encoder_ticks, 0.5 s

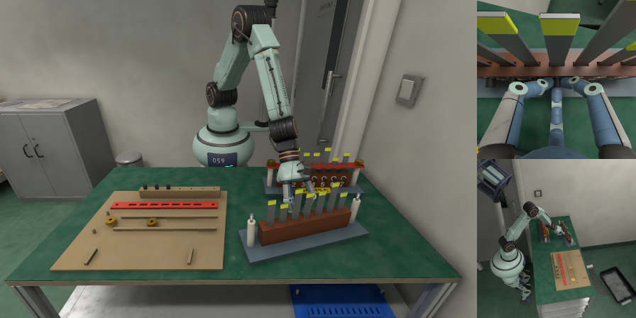R joints -28 36 112 50 -13 80, 548 251 56, 59 14 -80, -17 -94 -29, 8, tips 0 -14 146, 12 9 146, -7 4 143. Torso joints 313. Base. Camera 1039 66 493, -88 1 -47, 1 100 0
1735,2453,3325,2615,1898,2953,8,0,-14,146,12,9,146,-7,4,143,313,0,0,2048

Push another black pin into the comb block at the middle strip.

1735,2452,3326,2616,1897,2952,17,0,-17,146,16,11,146,-10,6,144,313,0,0,2048
